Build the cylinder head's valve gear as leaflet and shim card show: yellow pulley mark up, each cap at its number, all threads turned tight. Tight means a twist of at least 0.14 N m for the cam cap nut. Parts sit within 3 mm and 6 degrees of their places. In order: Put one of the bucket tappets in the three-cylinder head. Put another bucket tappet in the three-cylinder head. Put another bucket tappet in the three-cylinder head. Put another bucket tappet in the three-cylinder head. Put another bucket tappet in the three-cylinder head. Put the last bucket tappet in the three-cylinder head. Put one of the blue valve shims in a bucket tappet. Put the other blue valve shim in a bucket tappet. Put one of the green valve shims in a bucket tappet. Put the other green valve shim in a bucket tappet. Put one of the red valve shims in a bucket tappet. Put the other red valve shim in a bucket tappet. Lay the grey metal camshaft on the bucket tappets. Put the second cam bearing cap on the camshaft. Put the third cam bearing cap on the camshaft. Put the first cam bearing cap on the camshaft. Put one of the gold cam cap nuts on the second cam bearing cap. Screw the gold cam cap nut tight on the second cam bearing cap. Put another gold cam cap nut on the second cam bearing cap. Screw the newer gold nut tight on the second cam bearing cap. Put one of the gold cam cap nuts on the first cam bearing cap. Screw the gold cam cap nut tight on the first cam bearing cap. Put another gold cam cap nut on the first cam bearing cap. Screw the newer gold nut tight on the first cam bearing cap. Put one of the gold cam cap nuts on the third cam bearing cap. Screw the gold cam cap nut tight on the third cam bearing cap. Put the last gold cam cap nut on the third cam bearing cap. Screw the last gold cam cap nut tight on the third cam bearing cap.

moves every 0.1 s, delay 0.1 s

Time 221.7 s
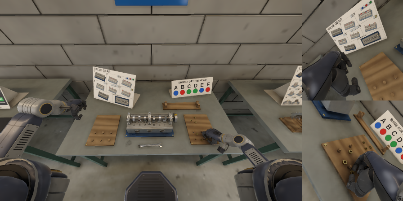C549 R600685318500600500452500588002t518533605i519558607m506543572r490540564l479539558e612602226 L399625333500600500502500400020t517478606i517428608m506457574r490460566l478461560e381594234 E500549

R500497499t500505498i501494498m500500497r500500497l501500497
R500492499m500500497r500500497l500500498
R499486500m500500497r500500497l500500498
R498480500t500505498i501494497m500500497r500500497l500500498e508487498
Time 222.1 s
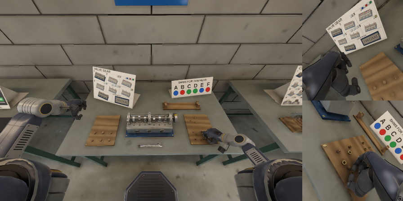C549 R600683317500600500452500588002t518534606i519558608m506543568r491540561l479539555e613602225 L399625333500600500502500400020t517478606i517428608m506457574r490460566l478461560e381594233 E500549

R492475501e510484499
R482473503500499501500m500500497r499501498l500501498e509485501
R472472505
R464471506500499500500
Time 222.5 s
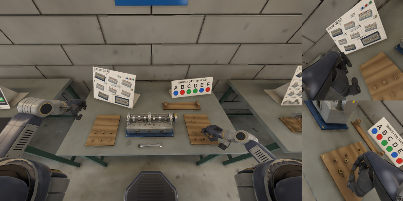C549 R594672319500600500451500587002t518534606i519558608m506543565r490540558l479540552e616596225 L399625333500600500502500400020t517478606i517428608m506457574r490460566l478461560e381594234 E500549

R459471507500498500500m500501498r500501499l500501499
R457471508500498500500
R457471508500498500500
R458471508m500501500r500501499
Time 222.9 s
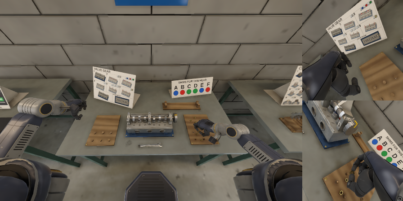C549 R576659322500600500449500586002t518534606i519558608m506544563r490541557l478541551e619592230 L399625333500600500502500400020t517478606i517428608m506457574r490460566l478461560e381594234 E500549

R457473508500499501500
R455474508500498501500
R454477508500498500500
R453480508500498500500e494509542
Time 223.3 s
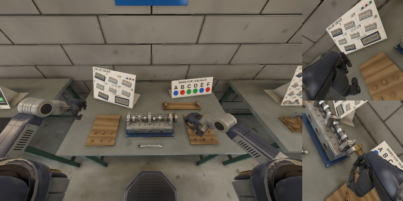C549 R557647326500600500447500585002t518534606i519558608m506545563r490542556l478541551e619594241 L399625333500600500502500400020t517478606i517428608m506457574r490460566l478461560e381594233 E500549

R452484509500498500500e490509546
R452487509500498500500e485510548
R450490509501498500500e479511548
R449494509501498500500e475510548
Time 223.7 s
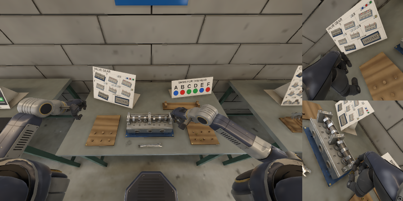C549 R535641330500600500444500583003t518534606i519558608m506545563r490542556l478541551e615598260 L399625333500600500502500400020t517478606i517428608m506457574r490460566l478461560e381594233 E500549

R450496509500498500500e471507547
R450497508500498500500e468505544
R451497508501498500500e466503540
R454497508501498501500e466500536
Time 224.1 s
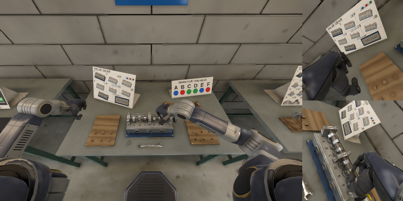C549 R513639334500600500442501581003t518534606i519558608m506545563r490542556l478541551e602601281 L399625333500600500502500400020t517478606i517428608m506457574r490460566l478461560e381594233 E500549

R462501507500498501500
R474509504
R486515502
R495517500
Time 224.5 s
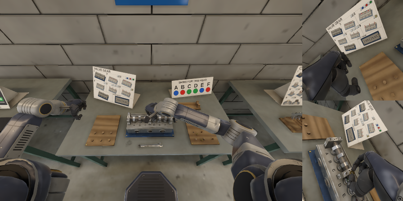C549 R498641337500600499440501580003t518534606i519558608m506545563r490542556l478541551e590602293 L399625333500600500502500400020t517478606i517428608m506457574r490460566l478461560e382594233 E500549

R499513499
R501506499
hold
hold
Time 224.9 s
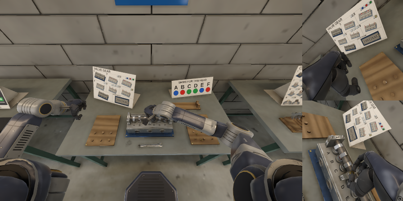C549 R497646337500600500440500580003t518534606i519558608m506545563r490542556l478541551e588604292 L399625333500600500502500400020t517478606i517428608m506457574r490460566l478461560e381594233 E500549

hold
hold
hold
R502499499
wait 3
R501502499
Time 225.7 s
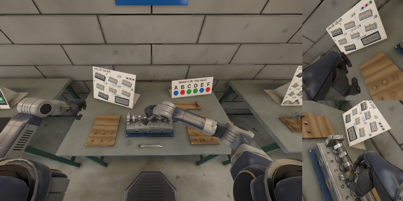C549 R497646337500600500440500580003t518534606i519558608m506545563r490542556l478541551e588605292 L399625333500600500502500400020t517478606i517428608m506457574r490460566l478461560e382594233 E500549

R501506499
R501507499
R501506499
hold
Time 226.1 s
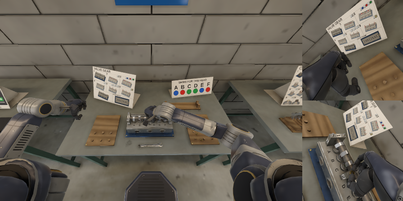C549 R497648337500600500440500580003t518534606i519558608m506545563r490542556l478541551e588605291 L399625333500600500502500400020t517478606i517428608m506457574r490460566l478461560e382594233 E500549

R501502499
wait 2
Rt500502499i500497498
Rt500500501i500499500
Rt500498500i500501500
Rt500497500i500503500
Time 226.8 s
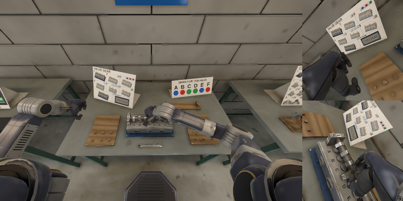C549 R497649337500600500440500580003t518533606i519558607m506545563r490542556l478541551e588606291 L399625333500600500502500400020t517478606i517428608m506457574r490460566l478461560e382594233 E500549

Rt500496500i500504500
Rt500496500i500504500
Rt500499500i499504500m500499503r500499502l500499501
Rm500498507r500499504l500499503
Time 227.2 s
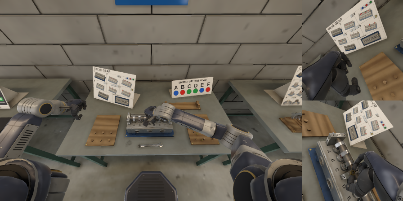C549 R497649337500600500440500580010t518529606i519563607m506545563r490542556l478541551e588606290 L399625333500600500502500400020t517478606i517428608m506457574r490460566l478461560e382594233 E500549

R501498498500497500500m500498507l501497504
R500496498500493500500m500500506r500499506l501499505
R500496499501490500500m500500505
R501497499501489500500r500500504l500500502e507488505
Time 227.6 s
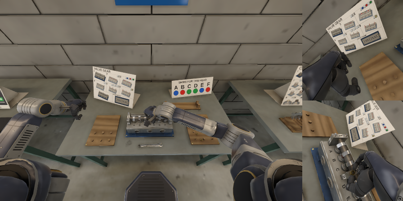C549 R497648337500600500434500576009t518530606i518565607m506543571r490540562l479539556e589605291 L399625333500600500502500400020t517478606i517428608m506457574r490460566l478461560e382594233 E500549

R501499494500491500500m500500502r500500502l500500502
R499500486r500500502
R504500490l500500502
R514499507
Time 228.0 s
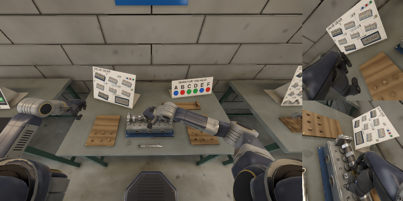C549 R497648333500600500427500568009t518530606i518565607m506543574r490540566l479539559e591602291 L399625333500600500502500400020t517478606i517428608m506457574r490460566l478461560e382594233 E500549

R513499518
R504500523
R488500508
R480500490
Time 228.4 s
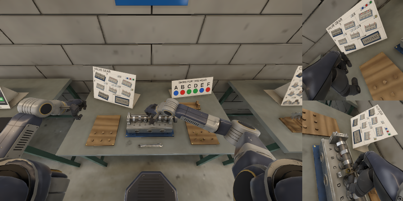C549 R499648340500600500427500569010t518530606i518565607m506543574r490540566l478539560e591601292 L399625333500600500502500400020t517478606i517428608m506457574r490460566l478461560e381594233 E500549

R486500479
R497499474t505500500e505504494
R509499486t506500499
R520499508t501500500
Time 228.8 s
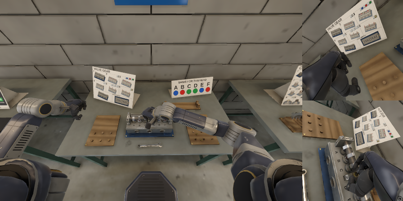C549 R496648333500600500427500568010t517529606i518565607m506543574r490540566l478539560e589602292 L399625333500600500502500400020t517478606i517428608m506457574r490460566l478461560e381594233 E500549

R515500519
R505501524
R488501509i499499500
R480500490
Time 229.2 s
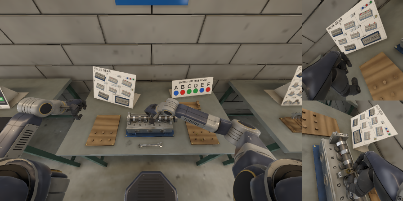C549 R499648341500600500427500569010t518529606i518565607m506543574r490540566l478539560e591601292 L399625333500600500502500400020t517478606i517428608m506457574r490460566l478461560e381594233 E500549

R486499478
R497499474e505504493
R510499487t506501499
R521499508t501501500
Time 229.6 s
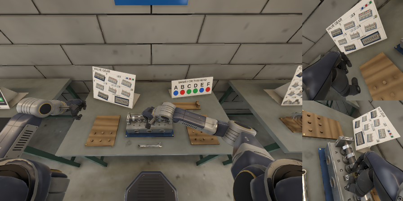C549 R496648333500600500427500568010t517529607i517565608m506543574r490540566l478539560e589602292 L399625333500600500502500400020t517478606i517428608m506457574r490460566l478461560e381594233 E500549

R515500518
R505501524t499500500
R488500509
R480499490i500499500
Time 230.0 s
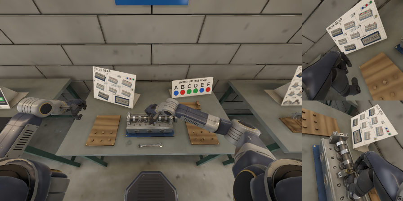C549 R499648341500600500427500569010t518529606i517565608m506543574r490540566l478539560e591601292 L399625333500600500502500400020t517478606i517428608m506457574r490460566l478461560e381594233 E500549

R486499478e494504501
R498499474t505501500
R511499488t505502499
R521500508t501501500
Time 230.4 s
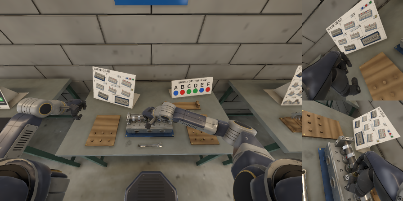C549 R496648333500600500427500569010t517529607i518565608m506543574r490540566l478539560e590602293 L399625333500600500502500400020t517478606i517428608m506457574r490460566l478461560e382594233 E500549

R515500519
R505501524
R488500509
R481499490
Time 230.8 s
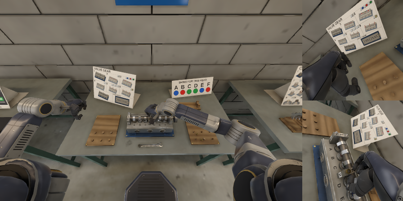C549 R498648340500600500427500569009t518530607i517565608m506543574r490540566l478539560e591601292 L399625333500600500502500400020t517478606i517428608m506457574r490460566l478461560e381594233 E500549

R486499478e494504501
R498499474
R512500489t504502499
R521500508
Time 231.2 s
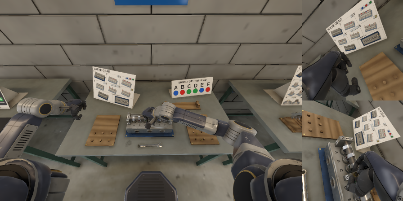C549 R496648333500600500427500569010t517529607i517565608m506543574r490540566l478539560e590602293 L399625333500600500502500400020t517478606i517428608m506457574r490460566l478461560e382594233 E500549

R515500519t500500499
R505500524
R488500508t499499500
R480500490e486501509
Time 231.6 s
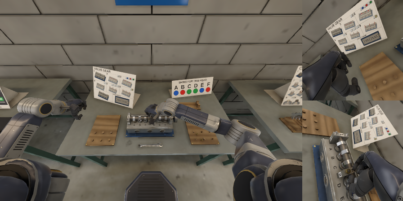C549 R498648340500600500427500569009t518530606i517565608m506543574r490540566l478539560e591600292 L399625333500600500502500400020t517478606i517428608m506457574r490460566l478461560e381594233 E500549

R486500479
R498499475t505501500
R511499488t506501499
R520500507t501501500
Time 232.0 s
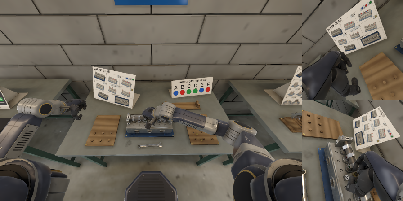C549 R496649334500600500427500569010t517529607i517565608m506543574r490540566l478539560e590602293 L399625333500600500502500400020t517478606i517428608m506457574r490460566l478461560e382594233 E500549

R515500518
R505500524t499500500
R489500509
R480500490e486502509
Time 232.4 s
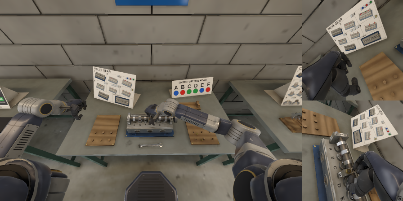C549 R498649340500600500427500569010t517529606i517565608m506543574r490540566l478539560e591600292 L399625333500600500502500400020t517478606i517428608m506457574r490460566l478461560e381594233 E500549

R486499479e494503502
R498499475t505501500
R512500489
R521500508
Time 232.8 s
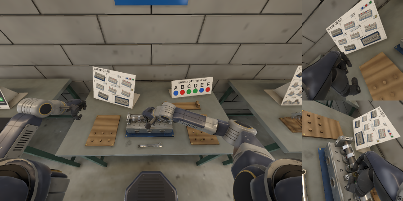C549 R496649334500600500427500568010t517529607i517565608m506543574r490540566l478539560e590602293 L399625333500600500502500400020t517478606i517428608m506457574r490460566l478461560e382594233 E500549

R515500519
R505500524
R488500508
R480500490
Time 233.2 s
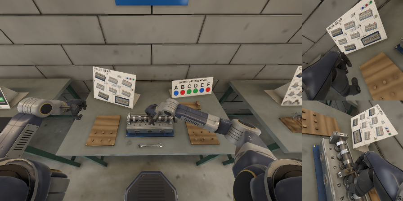C549 R498649340500600500427500569010t518529607i517565608m506543574r490540566l478539560e591600293 L399625333500600500502500400020t517478606i517428608m506457574r490460566l478461560e381594233 E500549

R486499479e494504502
R498499475t504502499
R513499489
R521500508
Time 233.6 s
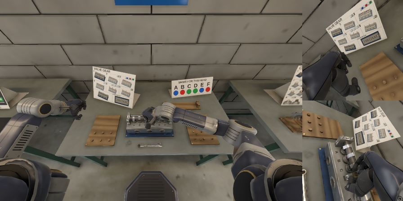C549 R496649333500600500427500568010t518529607i517565608m506543574r490540566l478539560e590601293 L399625333500600500502500400020t517478606i517428608m506457574r490460566l478461560e382594233 E500549

R515500519
R505500524
R488500509
R480500490
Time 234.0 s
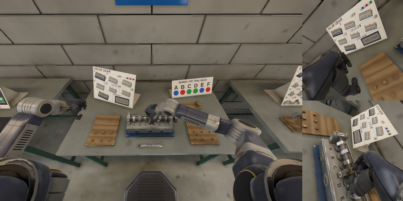C549 R498649340500600500427500569009t518530606i517565608m506543574r490540566l478539560e592600293 L399625333500600500502500400020t517478606i517428608m506457574r490460566l478461560e381594233 E500549

R486499479e494504501
R497499474e505503493
R512499488t505502499
R521500508t501500500
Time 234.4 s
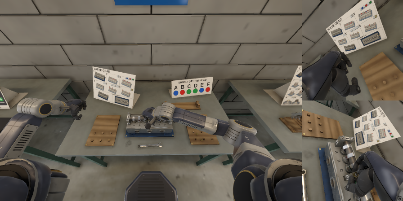C549 R496649333500600500427500568010t518529606i517565608m506543574r490540566l478539560e590601293 L399625333500600500502500400020t517478606i517428608m506457574r490460566l478461560e382594233 E500549

R515500519
R505501524t499500500
R488500508t499500500
R480499490
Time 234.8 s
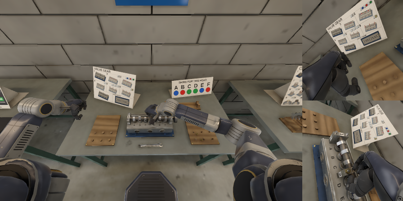C549 R499649340500600500427500569010t518529606i517565608m506543574r490540566l478539560e592600293 L399625333500600500502500400020t517478606i517428608m506457574r490460566l478461560e381594233 E500549

R486499479e494504502
R497499474
R506499482t505501499
Rt501500500
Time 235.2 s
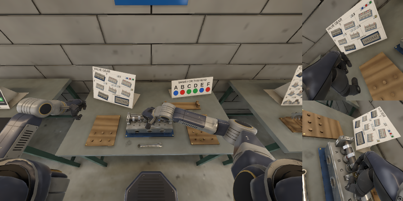C549 R496649333500600500427500568010t517529607i517565608m506543574r490540566l478539560e590601293 L399625333500600500502500400020t517478606i517428608m506457574r490460566l478461560e382594233 E500549

hold
R502500500
hold
R507499504
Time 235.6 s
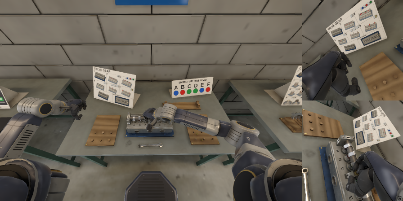C549 R496649333500600500427500569010t518529607i517565608m506543574r490540566l478539560e591601292 L399625333500600500502500400020t517478606i517428608m506457574r490460566l478461560e381594233 E500549

R516500513
R513500519
R505500525
R488500509
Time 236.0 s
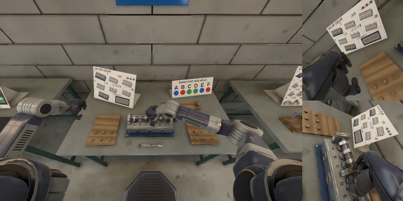C549 R501649339500600500427500569010t518529607i517565608m506543574r490540566l478539560e594600292 L399625333500600500502500400020t517478606i517428608m506457574r490460566l478461560e382594234 E500549

R480500491
R486499479e494504501
R497499474
R511499487t505502499
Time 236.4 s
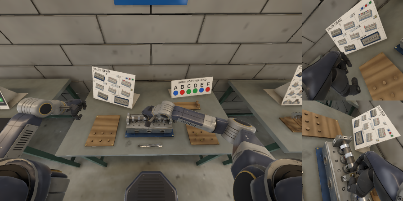C549 R494649335500600500427500568011t516528607i517565608m506543574r490540566l478539560e588600294 L399625333500600500502500400020t517478606i517428608m506457574r490460566l478461560e381594233 E500549

R521499508t501501500
R515500519
R505501525
R488500509
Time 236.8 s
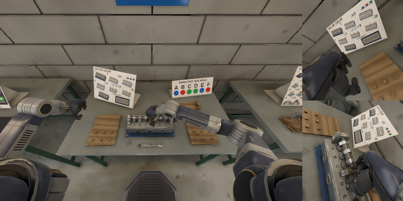C549 R500649339500600500427500569010t518530607i517565608m506543574r490540566l478539560e594600292 L399625333500600500502500400020t517478606i517428608m506457574r490460566l478461560e382594234 E500549

R480499490
R486498478e494504501
R498499474t505501499e506503494
R511499487t505502499
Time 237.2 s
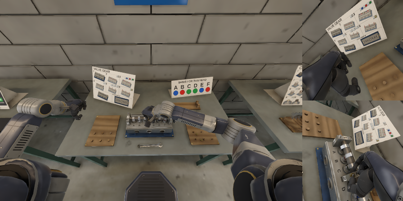C549 R494649335500600500427500568010t516529607i517565608m506543574r490540566l478539560e588600294 L399625333500600500502500400020t517478606i517428608m506457574r490460566l478461560e381594232 E500549

R521500508
R515500519t499500500
R505501525t499500500
R489500509
